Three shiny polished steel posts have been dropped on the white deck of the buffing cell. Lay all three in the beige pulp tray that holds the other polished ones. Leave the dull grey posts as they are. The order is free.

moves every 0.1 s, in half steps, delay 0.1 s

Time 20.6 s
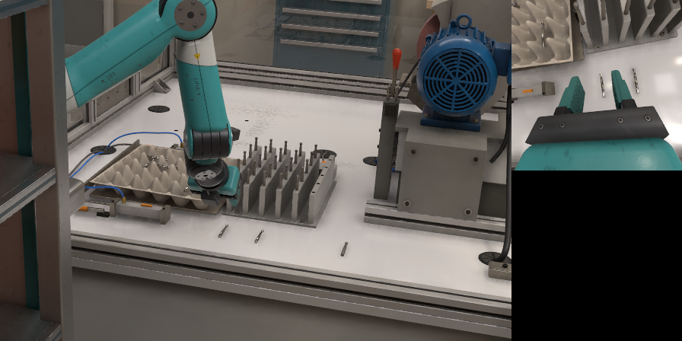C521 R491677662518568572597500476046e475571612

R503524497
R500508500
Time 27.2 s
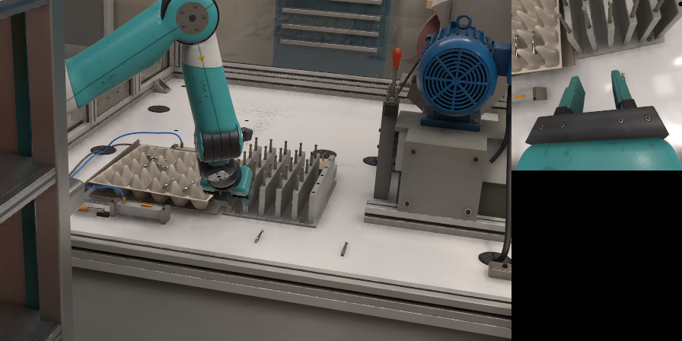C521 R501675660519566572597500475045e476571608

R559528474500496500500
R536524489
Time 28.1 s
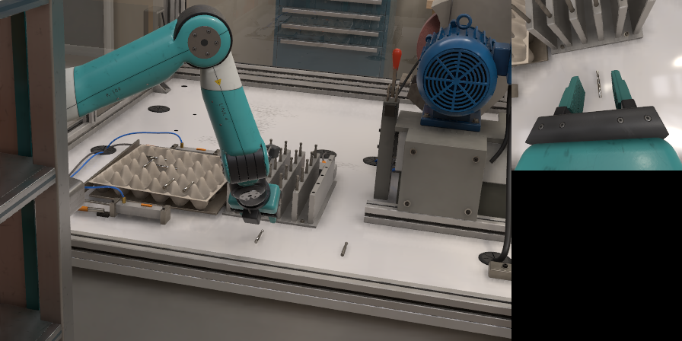C521 R510680657518566573597500476045e480578605

R504530522500498500487
R504540522500500500500
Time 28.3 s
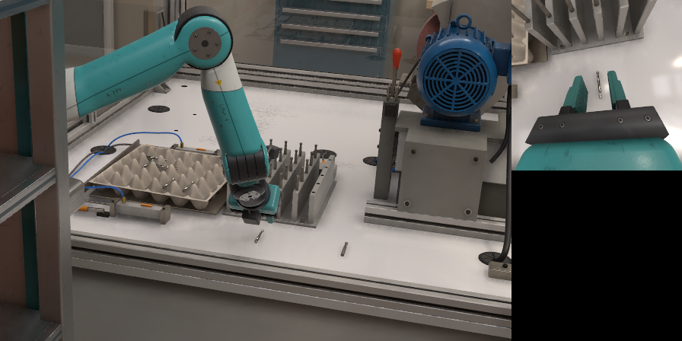C521 R511683659517566573597500477027e482581607

R504542513
R502534508
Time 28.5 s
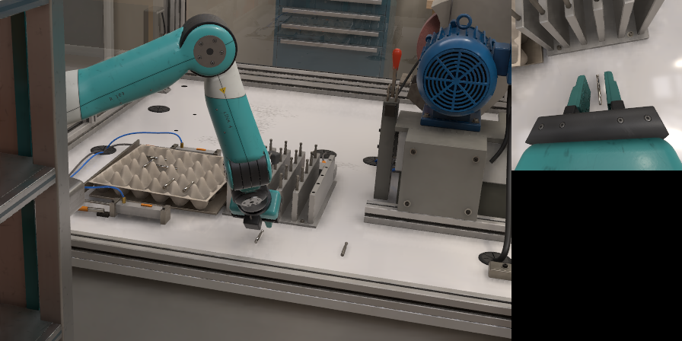C521 R511687661517566573597500477026e484585609

R501522504
R498510501
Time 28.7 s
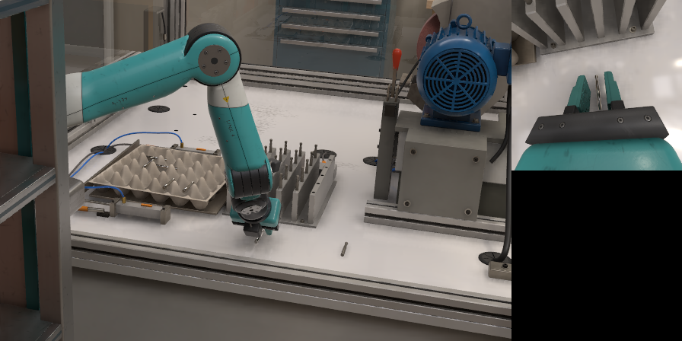C521 R511690662517566573597500477026e484587609

R500504500
R500502500
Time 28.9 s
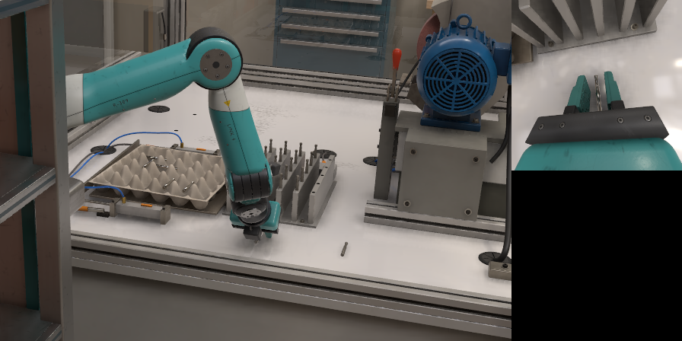C521 R511691662518566573597500477026e485588609

hold
hold
R500502500500500500474
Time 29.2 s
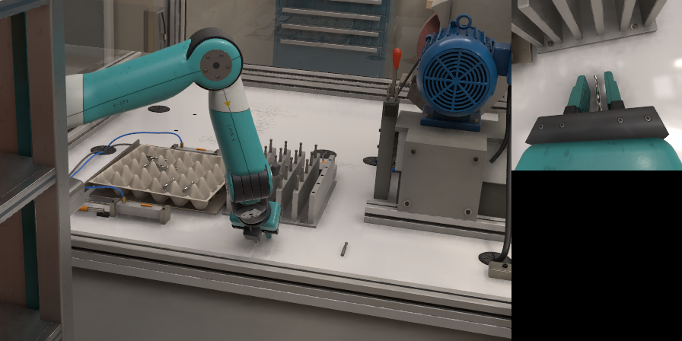C521 R511692662518566573597500476026e485588609

hold
hold
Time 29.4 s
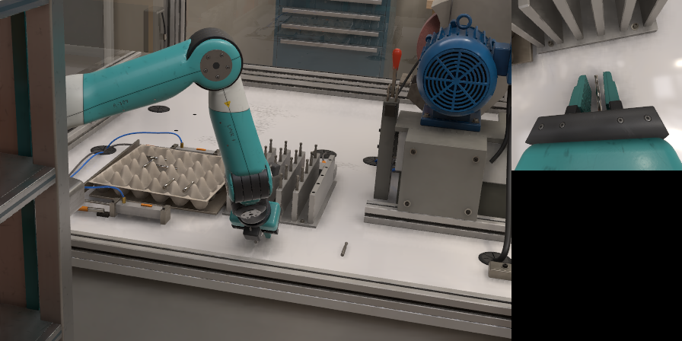C521 R511692662518566573597500477012e485588609

hold
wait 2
R500490500
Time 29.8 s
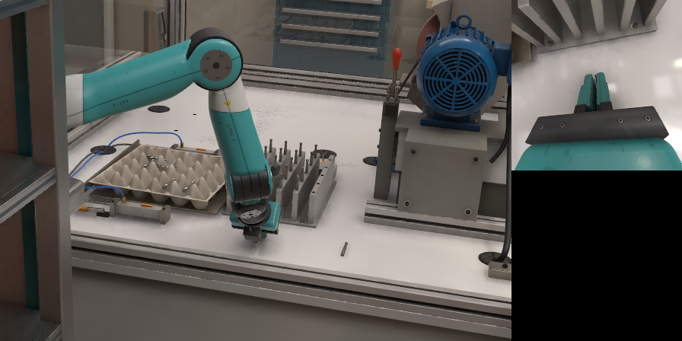C521 R511692662518566573597500476005e485588609

R500468500
R489442505500502500500
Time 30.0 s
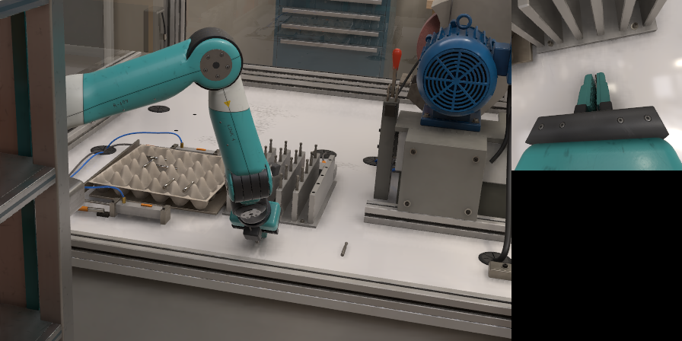C521 R511691662518566573597500476005e485588609

R472426512500504500500
R451424523500504500500
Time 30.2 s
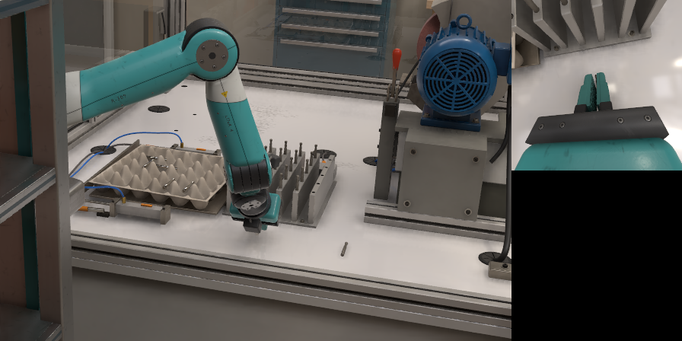C521 R510683663518566572597500475005e480578610

R432438537
R422454552
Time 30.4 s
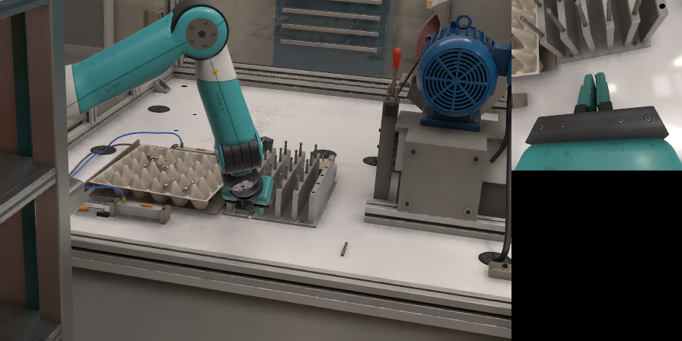C521 R504675665520566572597500474005e474570613

R419464564500498500500
R425476570498496501500
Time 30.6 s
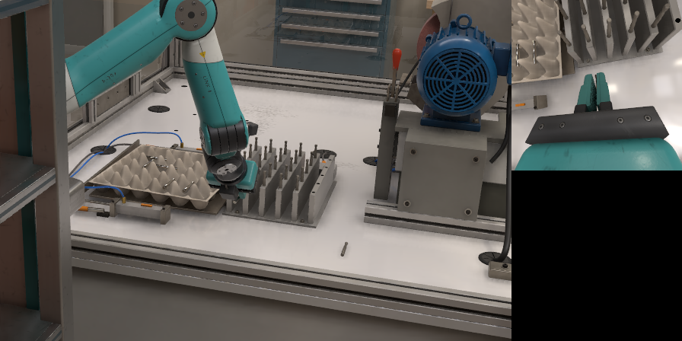C521 R495670672519566572597500474005e468565619

R430482579500494500500
R438488587500496500500
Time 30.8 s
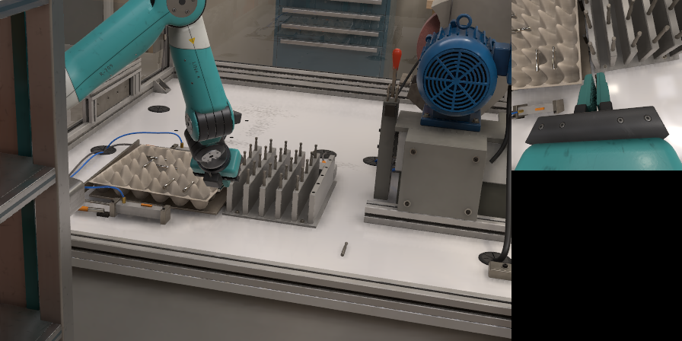C521 R487668680518567572597500476005e463563626

R449494594
R459498600
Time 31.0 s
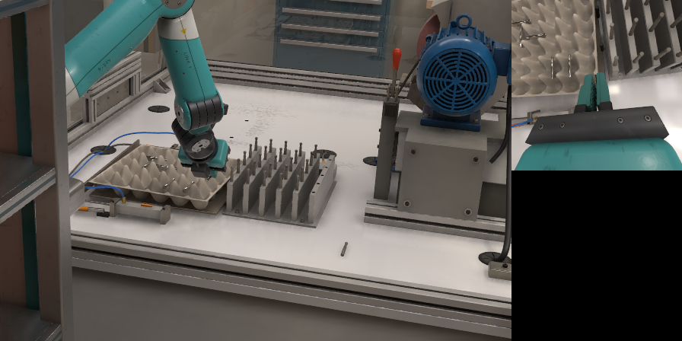C521 R480667689517567572597500477005e457562634

R472502604
R485506605500504500500
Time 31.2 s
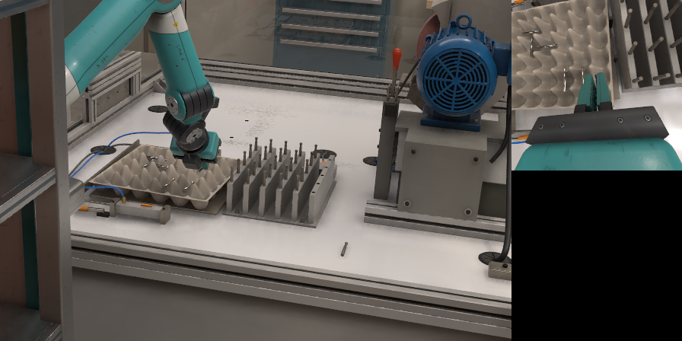C521 R476667700517567572597500477005e452563641

R495512608500508500500
R504514597500510500500
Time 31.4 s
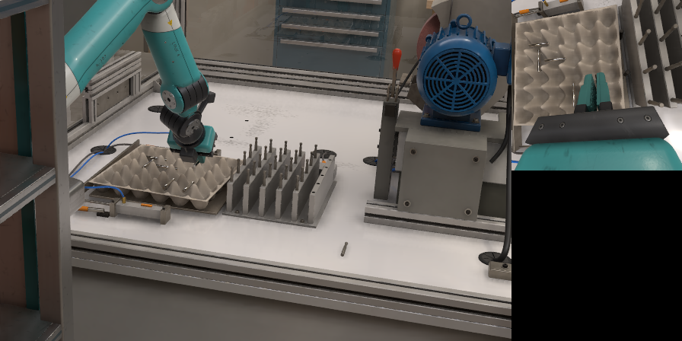C521 R475668709518567572597500476005e450564645

R511520578500510500500
R511518551
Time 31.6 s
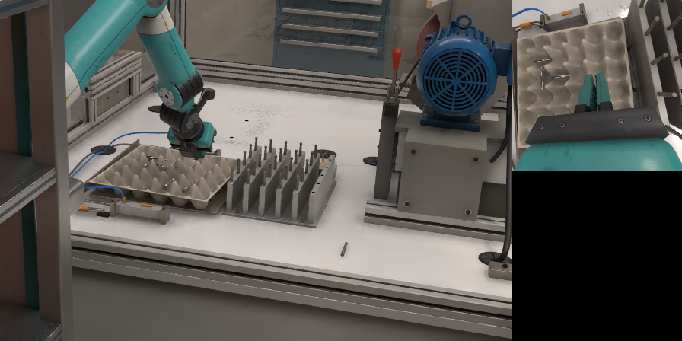C521 R475670722521567571596500472005e446570654

R509516531
R507510510500502500500
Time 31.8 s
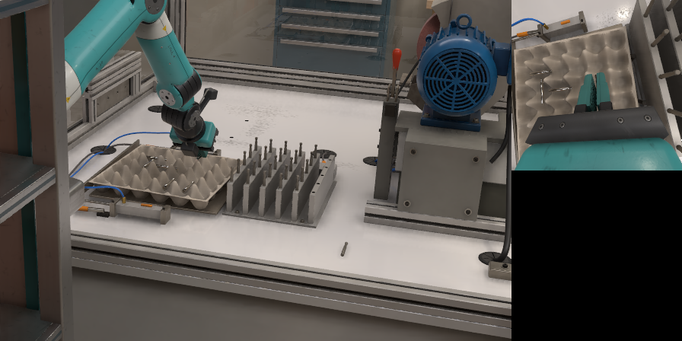C521 R476672726522567571596500470005e446572655

R503504503
hold
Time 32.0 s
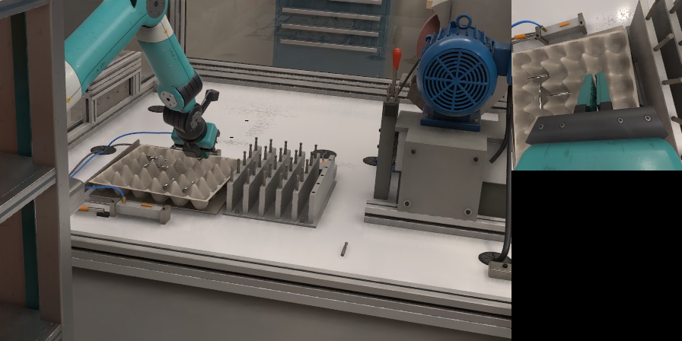C521 R477673728522567571595500470005e446573657

hold
R499524504
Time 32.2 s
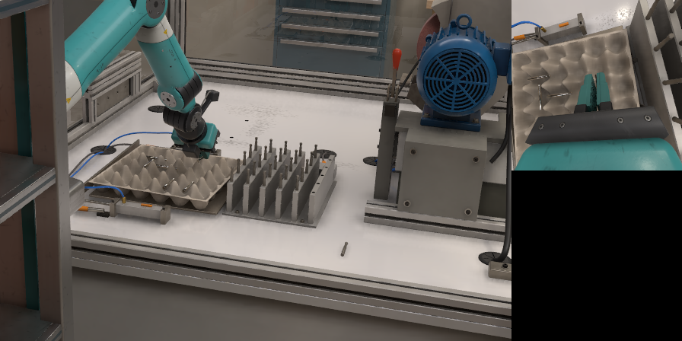C521 R477673728522567571595500470005e446573657

R498546509
R498546507
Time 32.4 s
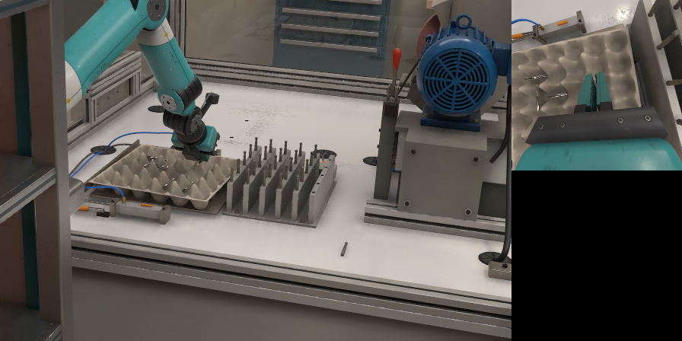C521 R477676729522567571595500470005e447575657

R499530502
R500520500
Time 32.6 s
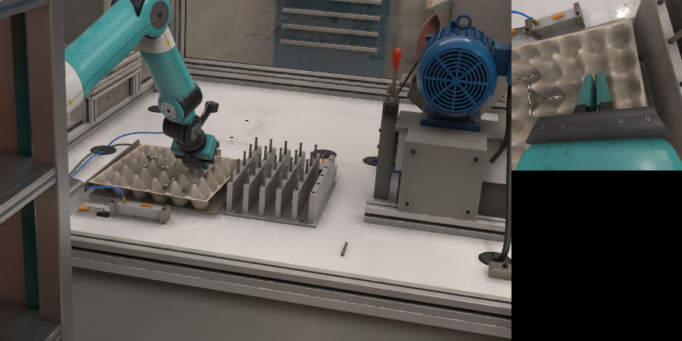C521 R477681729522567571595500470005e448580660

R500510500500500500510
R500504500500500500507
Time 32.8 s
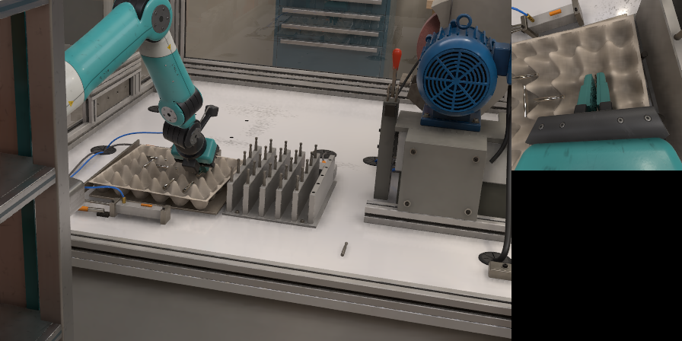C521 R477683729522567571595500470015e448581661

hold
hold
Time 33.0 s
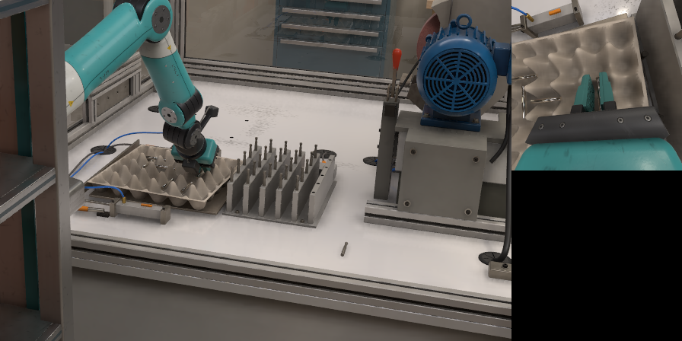C521 R477683729522567571595500470012e448581661

hold
hold
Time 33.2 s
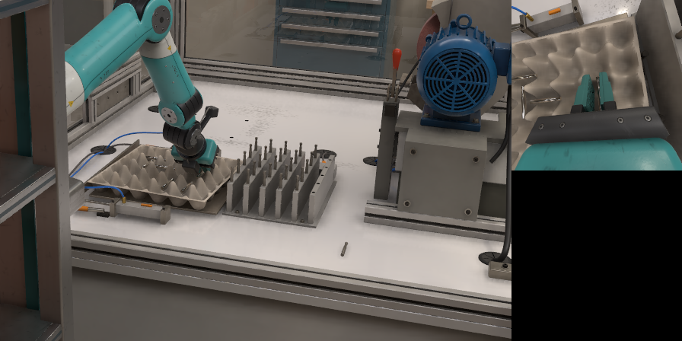C521 R477683729522567571595500470012e448581661

hold
R498476499
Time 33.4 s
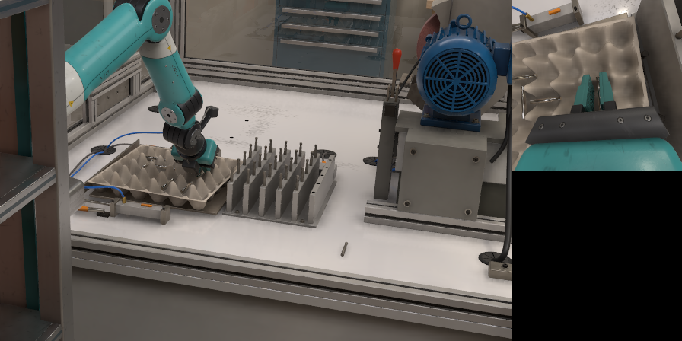C521 R477683729522567571595500470012e448581661

R496450495500500500540
R492426481500498500540
